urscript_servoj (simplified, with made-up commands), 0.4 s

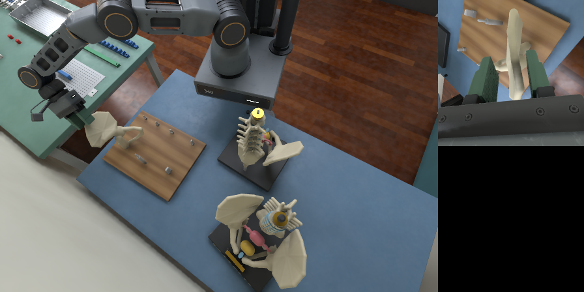R joints 58 65 52 33 84 95, 444 -419 224, 31 54 -78, 37 -83 -42, 38. Torso joints 551. Base. Camera 655 202 868, -36 -19 -91, -31 95 -7
servoj([1.0107, 1.1336, 0.9158, 0.5806, 1.4710, 1.6564])
rq_move(151)
set_torso([0.551])
set_base([0.000, 0.000, 0.0000])

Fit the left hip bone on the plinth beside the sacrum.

servoj([0.9824, 1.1432, 0.9765, 0.5961, 1.3978, 1.6381])
